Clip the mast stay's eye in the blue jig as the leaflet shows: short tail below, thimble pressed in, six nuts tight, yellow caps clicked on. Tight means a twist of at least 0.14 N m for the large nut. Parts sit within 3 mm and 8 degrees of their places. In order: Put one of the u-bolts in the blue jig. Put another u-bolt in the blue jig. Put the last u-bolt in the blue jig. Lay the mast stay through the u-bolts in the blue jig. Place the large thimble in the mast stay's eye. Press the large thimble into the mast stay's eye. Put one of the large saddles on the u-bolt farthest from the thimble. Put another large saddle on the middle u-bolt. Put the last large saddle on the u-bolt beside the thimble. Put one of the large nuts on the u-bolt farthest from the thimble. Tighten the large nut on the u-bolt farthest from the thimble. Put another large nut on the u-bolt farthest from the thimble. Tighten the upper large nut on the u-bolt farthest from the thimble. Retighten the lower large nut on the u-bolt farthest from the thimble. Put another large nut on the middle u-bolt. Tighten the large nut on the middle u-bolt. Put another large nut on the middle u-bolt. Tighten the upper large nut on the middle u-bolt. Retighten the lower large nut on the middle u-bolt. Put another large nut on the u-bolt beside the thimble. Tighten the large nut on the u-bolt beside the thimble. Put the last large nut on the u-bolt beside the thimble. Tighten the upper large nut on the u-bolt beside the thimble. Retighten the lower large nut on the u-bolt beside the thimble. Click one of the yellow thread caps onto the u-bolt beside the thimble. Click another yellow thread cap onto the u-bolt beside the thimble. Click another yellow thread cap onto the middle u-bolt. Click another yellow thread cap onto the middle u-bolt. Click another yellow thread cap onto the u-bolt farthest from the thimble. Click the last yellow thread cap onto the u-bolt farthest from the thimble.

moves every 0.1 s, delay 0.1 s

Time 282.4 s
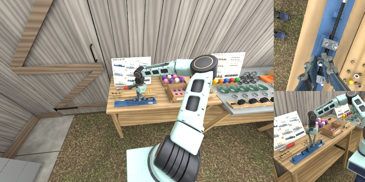C547 R506663382500600500439500579012e572556336

R501499499500477500510e506507500
R502499498500455500505
R503500498500447500500e511513500
R504501499500447500500
R504500500500447500500e509513500
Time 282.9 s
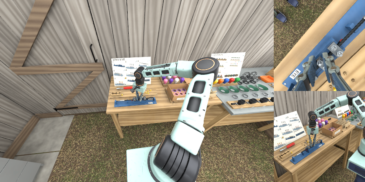C547 R507663381500600501407500536018e575560336

R505500500500446499500e508513500
R504500501500446499500e507512500
R503500502500447499500e506511500
R503500502500447499500
R503500503500450500500e504509500
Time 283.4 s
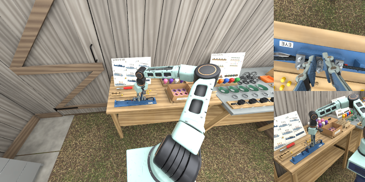C547 R509663382500600500426500433018e580567336

R501500502500469500500
R500500500500493500491
R499500498500521500500e498496500
R498500497500543500500
R497500498500552500500e495490500
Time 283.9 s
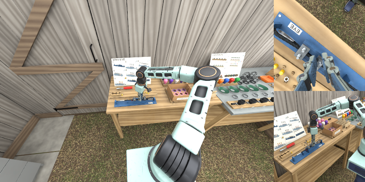C547 R509663382500600500444500417014e580568336

R497500498500554500500
R496500499500554501495e494492501
R496500500500553501500e494492501
R496500500500554501500e492490501
R496500501500554501500e491490501
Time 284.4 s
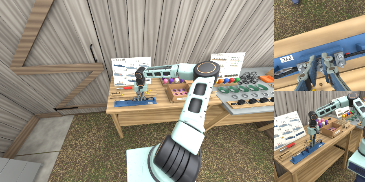C547 R507663381500600500401500513013e576561336

R496500502500553501500e491489500
R497500502500550501500e491489500
R498500502500531501500
R499500501500508500510
R500500499500479500504
